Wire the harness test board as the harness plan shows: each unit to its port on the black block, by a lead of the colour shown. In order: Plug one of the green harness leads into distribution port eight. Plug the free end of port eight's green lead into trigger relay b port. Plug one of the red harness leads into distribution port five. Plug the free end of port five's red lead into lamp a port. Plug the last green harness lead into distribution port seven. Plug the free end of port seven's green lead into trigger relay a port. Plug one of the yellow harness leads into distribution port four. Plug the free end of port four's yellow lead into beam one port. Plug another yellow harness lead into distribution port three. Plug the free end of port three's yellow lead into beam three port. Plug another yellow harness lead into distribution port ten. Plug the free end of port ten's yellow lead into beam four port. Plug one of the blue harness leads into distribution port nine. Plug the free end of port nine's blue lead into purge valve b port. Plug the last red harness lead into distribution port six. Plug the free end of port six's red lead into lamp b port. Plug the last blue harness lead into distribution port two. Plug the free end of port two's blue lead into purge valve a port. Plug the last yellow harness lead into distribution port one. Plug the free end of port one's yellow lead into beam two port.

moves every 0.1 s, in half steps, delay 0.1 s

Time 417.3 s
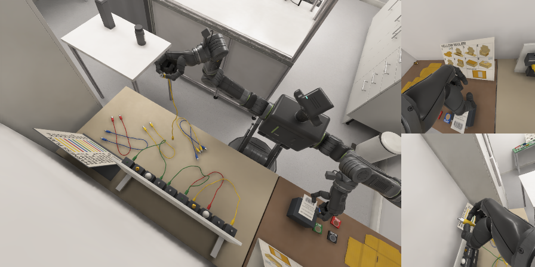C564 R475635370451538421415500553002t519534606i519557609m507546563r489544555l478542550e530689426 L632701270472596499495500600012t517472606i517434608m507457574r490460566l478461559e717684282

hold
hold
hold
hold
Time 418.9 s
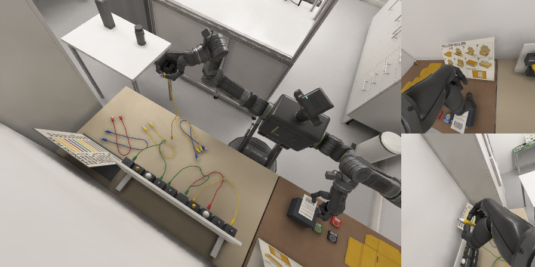C564 R475635370451538421415500553002t519534606i519557609m507546563r489544555l478542550e530689426 L632701270472596499495500600012t517472606i517434608m507457574r490460566l478461559e717684282

hold
hold
hold
hold
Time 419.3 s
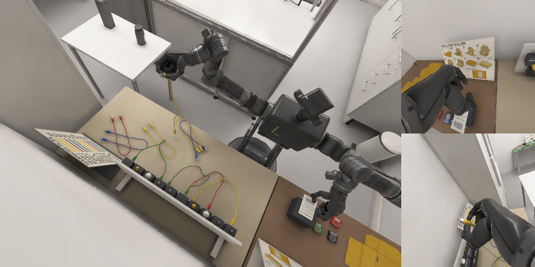C564 R475635370451538421415500553002t519534606i519557609m507546563r489544555l478542550e530689426 L632701270472596499495500600012t517472606i517434608m507457574r490460566l478461559e717684282

hold
hold
hold
hold
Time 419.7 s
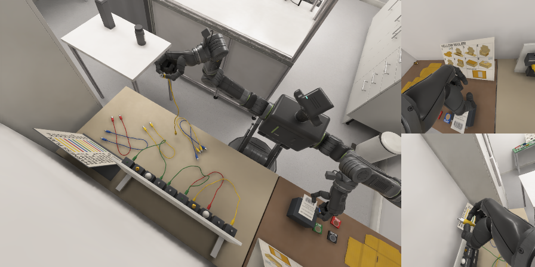C564 R475635370451538421415500553002t519534606i519557609m507546563r489544555l478542550e530689426 L632701270472596499495500600012t517472606i517434608m507457574r490460566l478461559e717684282

Ri501490494
hold
hold
hold
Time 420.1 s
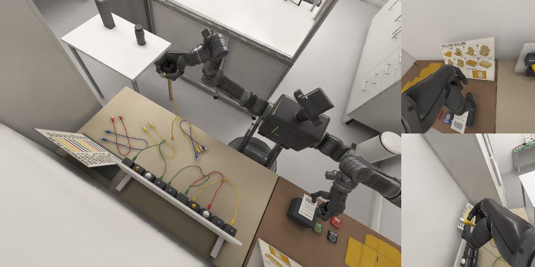C564 R475635370451538421415500553002t518534607i518557609m507546563r489544555l478542550e530689426 L632701270472596499495500600012t517472606i517434608m507457574r490460566l478461559e717684282

hold
hold
hold
hold
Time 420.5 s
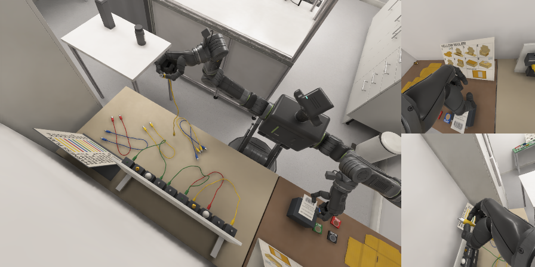C564 R475635370451538421415500553002t518534607i518557609m507546563r489544555l478542550e530689426 L632701270472596499495500600012t517472606i517434608m507457574r490460566l478461559e717684282

hold
hold
hold
hold
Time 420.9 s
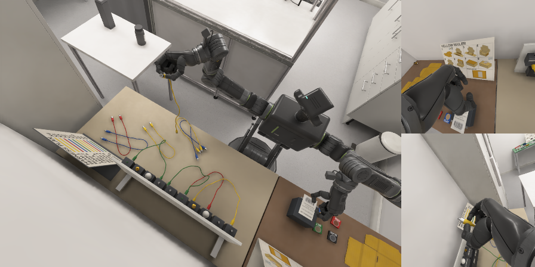C564 R475635370451538421415500553002t518534607i518557609m507546563r489544555l478542550e530689426 L632701270472596499495500600012t517472606i517434608m507457574r490460566l478461559e717684282

hold
hold
hold
hold
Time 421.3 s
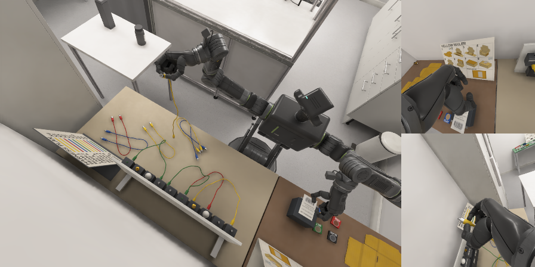C564 R475635370451538421415500553002t518534607i518557609m507546563r489544555l478542550e530689426 L632701270472596499495500600012t517472606i517434608m507457574r490460566l478461559e717684282

hold
hold
hold
hold
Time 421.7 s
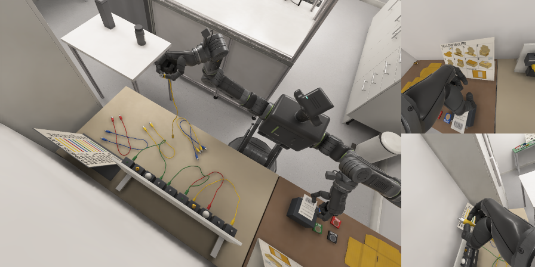C564 R475635370451538421415500553002t518534607i518557609m507546563r489544555l478542550e530689426 L632701270472596499495500600012t517472606i517434608m507457574r490460566l478461559e717684282

hold
hold
hold
hold
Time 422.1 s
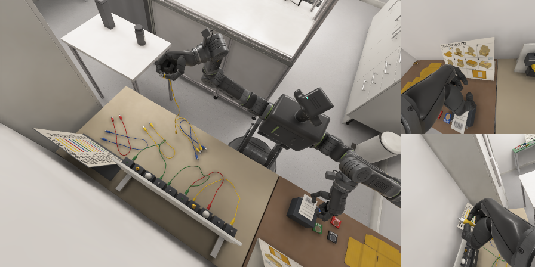C564 R475635370451538421415500553002t518534607i518557609m507546563r489544555l478542550e530689426 L632701270472596499495500600012t517472606i517434608m507457574r490460566l478461559e717684282

hold
hold
hold
hold
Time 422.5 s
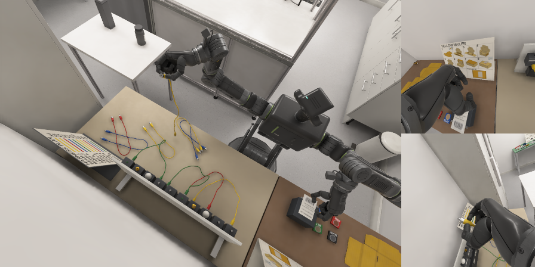C564 R475635370451538421415500553002t518534607i518557609m507546563r489544555l478542550e530689426 L632701270472596499495500600012t517472606i517434608m507457574r490460566l478461559e717684282

hold
hold
hold
hold
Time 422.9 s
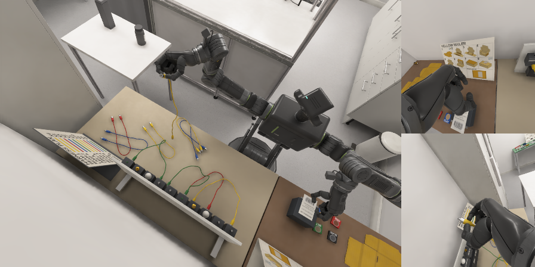C564 R475635370451538421415500553002t518534607i518557609m507546563r489544555l478542550e530689426 L632701270472596499495500600012t517472606i517434608m507457574r490460566l478461559e717684282

hold
hold
hold
Rt499510495
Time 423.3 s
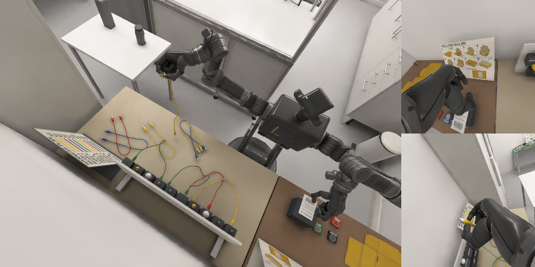C564 R475635370451538421415500553002t518534607i518557609m507546563r489544555l478542550e530689426 L632701270472596499495500600012t517472606i517434608m507457574r490460566l478461559e717684282

hold
hold
hold
hold
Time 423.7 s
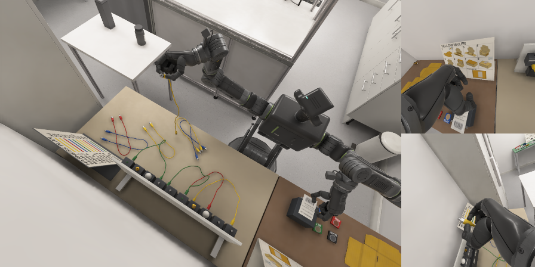C564 R475635370451538421415500553002t517534607i518557609m507546563r489544555l478542550e530689426 L632701270472596499495500600012t517472606i517434608m507457574r490460566l478461559e717684282

hold
hold
hold
hold
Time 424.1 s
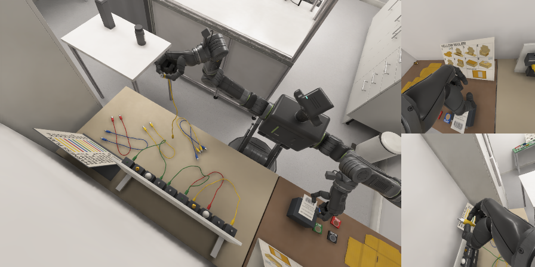C564 R475635370451538421415500553002t517534606i518557609m507546563r489544555l478542550e530689426 L632701270472596499495500600012t517472606i517434608m507457574r490460566l478461559e717684282

hold
hold
hold
hold
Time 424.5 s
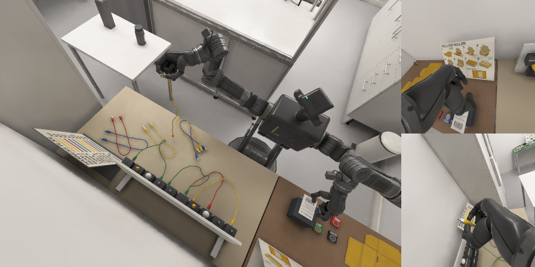C564 R475635370451538421415500553002t517534606i518557609m507546563r489544555l478542550e530689426 L632701270472596499495500600012t517472606i517434608m507457574r490460566l478461559e717684282

hold
hold
hold
hold
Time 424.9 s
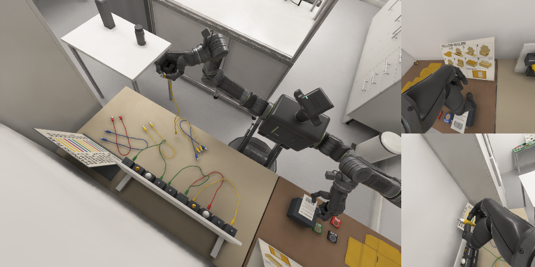C564 R475635370451538421415500553002t517534606i518557609m507546563r489544555l478542550e530689426 L632701270472596499495500600012t517472606i517434608m507457574r490460566l478461559e717684282

hold
hold
hold
hold
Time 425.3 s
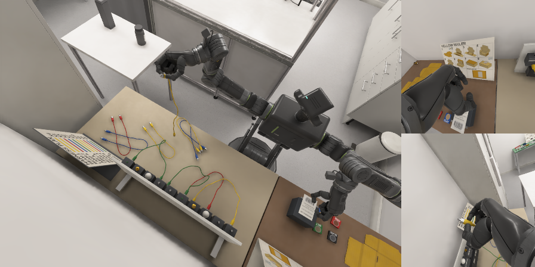C564 R475635370451538421415500553002t517535606i518557609m507546563r489544555l478542550e530689426 L632701270472596499495500600012t517472606i517434608m507457574r490460566l478461559e717684282

hold
hold
hold
hold
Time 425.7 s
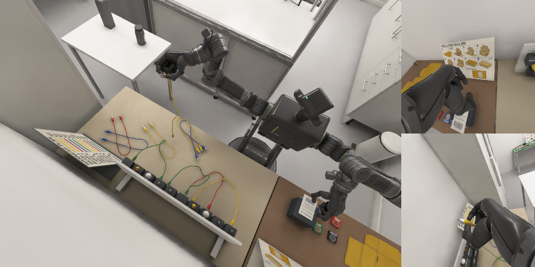C564 R475635370451538421415500553002t517534606i518557609m507546563r489544555l478542550e530689426 L632701270472596499495500600012t517472606i517434608m507457574r490460566l478461559e717684282

Rt501509496i502489493
hold
hold
hold
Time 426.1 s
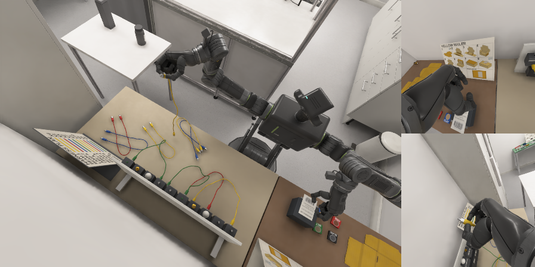C564 R475635370451538421415500553002t517534606i518557609m507546563r489544555l478542550e530689426 L632701270472596499495500600012t517472606i517434608m507457574r490460566l478461559e717684282

hold
hold
hold
hold
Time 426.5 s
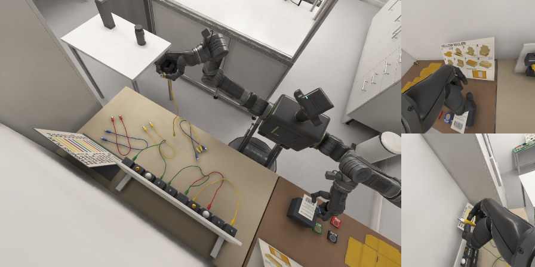C564 R475635370451538421415500553002t517534606i518557609m507546563r489544555l478542550e530689426 L632701270472596499495500600012t517472606i517434608m507457574r490460566l478461559e717684282

hold
hold
hold
hold
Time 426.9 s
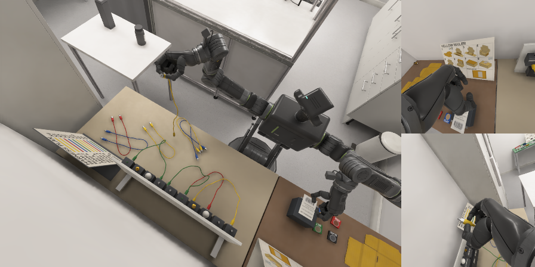C564 R475635370451538421415500553002t517534606i518557609m507546563r489544555l478542550e530689426 L632701270472596499495500600012t517472606i517434608m507457574r490460566l478461559e717684282

R514514484501500498500
R526532467503500497500
R536550451506500496500
R539554448506500496500
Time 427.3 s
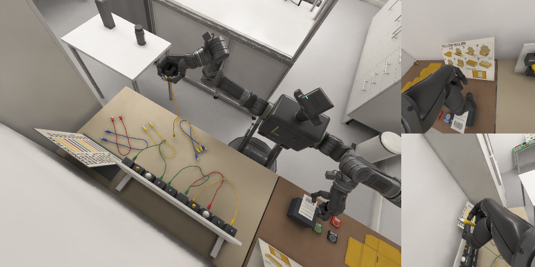C564 R478639366452539422415500553002t517534607i518557609m507546563r489544555l478542550e529691426 L632701270472596499495500600012t517472606i517434608m507457574r490460566l478461559e717684282

R542556445506500496500
R542556445506500496500t501510495e495508496
R542556447508500496500t501512494i503487491
R540558446508500496500t501514493i503485490
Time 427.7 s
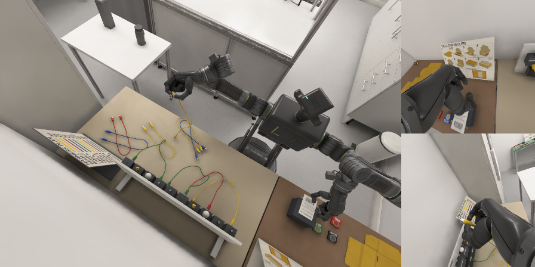C564 R485650355452543423415501553002t518534607i518557609m507546563r489544555l478542550e527693425 L632701270472596499495500600012t517472606i517434608m507457574r490460566l478461559e717684282

R540560446508500494500t502516491i504483488
R540562444508500494500t501512494i503487491m500500499
R543566443508498494500t501509495i502490493
R546572440511498493500
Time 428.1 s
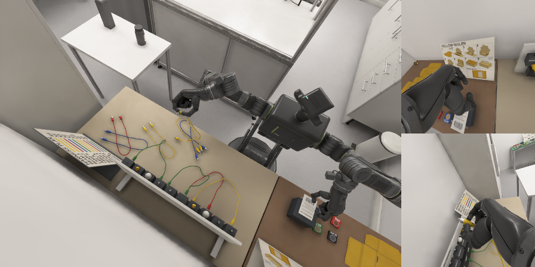C564 R492663345453548426415500553002t518534607i518557609m507546562r489544555l478542550e526694422 L632701269472596499495500600012t517472606i517434608m507457574r490460566l478461559e717684282

R547580438511500491500
R547586436513500492500m500500501
R547588436513500492500
R547588438513500492500
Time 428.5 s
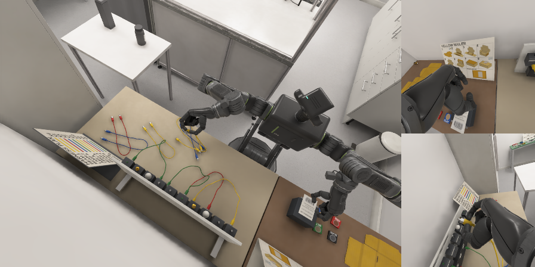C564 R501679333456556430415500553002t518534607i520557609m507546562r489544555l478542550e525695414 L632701269472596499495500600012t517472606i517434608m507457574r490460566l478461559e717684282

R546590440513500492500e501492460
R544594439514498490500e509478461
R542592438514498490500e516464461
R542592438514500490500t501512494i501488492e517466451
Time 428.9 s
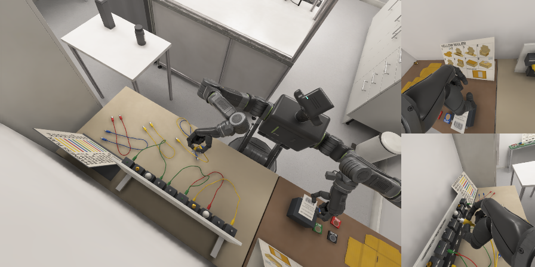C564 R509697321460564435415500553002t518534607i520557609m507546563r489544555l478542550e526692406 L632701269472596499495500600012t517472606i517434608m507457574r490460566l478461559e717684282

R544592441514500490500t501514493i501486491e518472443
R547596444514500490500t502516492i503485490e516484436
R551596450514500490500t502518490i504483488e518484434
R555596458513500492500t502519489i504482487e521486433
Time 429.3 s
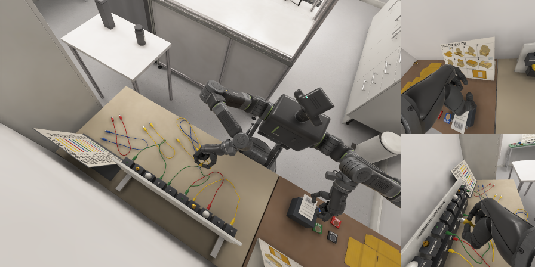C564 R518716310463572441415501553002t518534607i518557608m507546563r489544555l478542550e529688395 L632701269472596499495500600012t517472606i517434608m507457574r490460566l478461559e717684282

R562594466513500492500t502518490i504483488e519496433
R568594475514500490500t502519489i504482487e517512427
R569594477514498490500t501515492i503485490m500500499e516518429
R563598475513498492500t501511494i502489493e524508430
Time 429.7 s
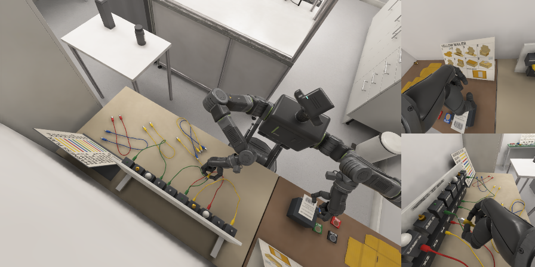C564 R529735304467579448416501554002t518534607i519557609m507546563r489544555l478542550e533689382 L632701269472596499495500600012t517472606i517434608m507457574r490460566l478461559e717684282

R546602469511500493500t501510495i502490494e527514427
R524602460508500494500i503489493
R497600448t501513494i503487492
R473592438t501511495i500489493
